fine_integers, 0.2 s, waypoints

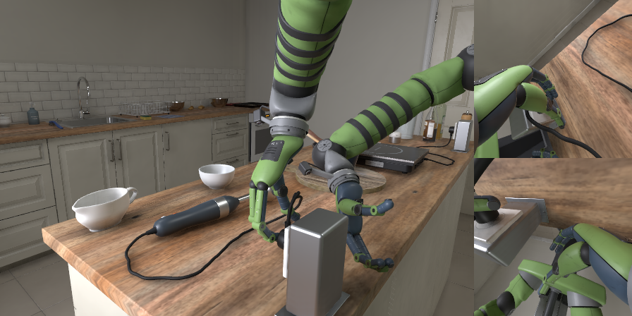R 461 -49 111, -80 58 13, -7 12 -99, 84, tips 15 -9 143, 23 90 144, 6 90 144. L 603 34 113, -16 -25 -95, -1 -97 26, 49, tips 15 -9 146, 23 -73 144, 9 -72 143. Camera 320 489 363, 64 -73 -24, -75 -66 0
46063,-4898,11059,-13032,-7062,7284,8392,1516,-887,14349,2342,8973,14416,627,9037,14411,60300,3351,11297,28734,-414,-2227,4871,1522,-890,14633,2339,-7288,14382,945,-7234,14344

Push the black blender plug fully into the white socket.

45975,-4889,11101,-13052,-7066,7282,8402,1518,-845,14347,2339,8990,14417,632,9052,14414,59279,3326,11249,28743,-285,-2511,4848,1536,-917,14644,2339,-7344,14346,647,-7233,14354
